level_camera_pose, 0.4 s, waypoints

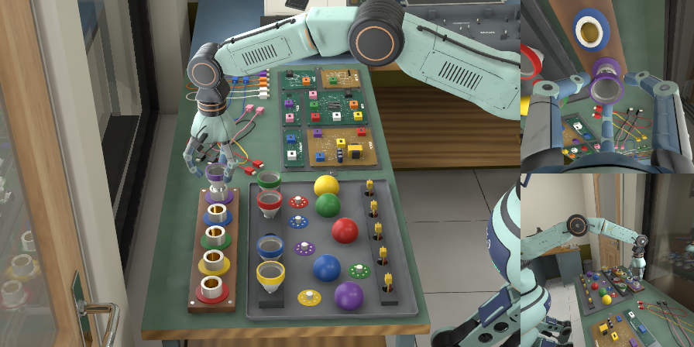R -126 968 1452, -1 100 1, -66 -1 76, 57, tips 0 -36 147, 32 18 146, -32 19 147. Base. Camera 1061, -2 56 83, 100 3 0
R469742613499600501434499576057t500500500i500500500m500500500 B500500500

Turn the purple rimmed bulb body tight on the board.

R469742613500600500400500503057m501500500
